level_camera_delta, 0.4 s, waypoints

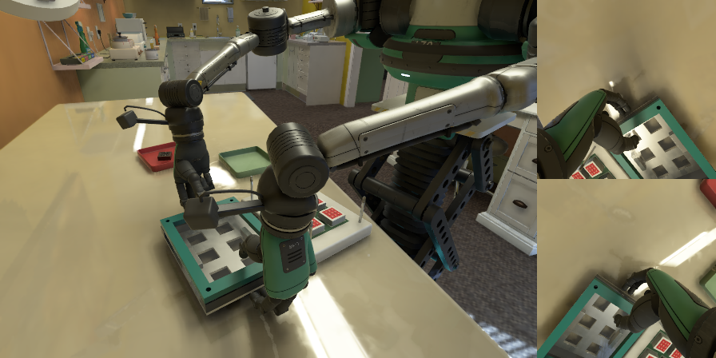R -134 331 489, 41 68 -61, -39 73 56, 49, tips 15 15 125, 24 79 126, 6 79 125, -10 40 66, -22 39 60. L -21 332 321, -39 69 61, -38 -72 58, 48, tips 15 -15 124, 23 -78 125, 7 -79 125, -10 -40 66, -21 -39 59. Base. Camera 380, 0 47 88, 100 -1 0

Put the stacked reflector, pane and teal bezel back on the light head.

R505511494500500500499t500500500i500500500m500499500r500500500l500500500 L493510509500500500501t499501500i500500500m500499500r500500499l500500500 B500500500
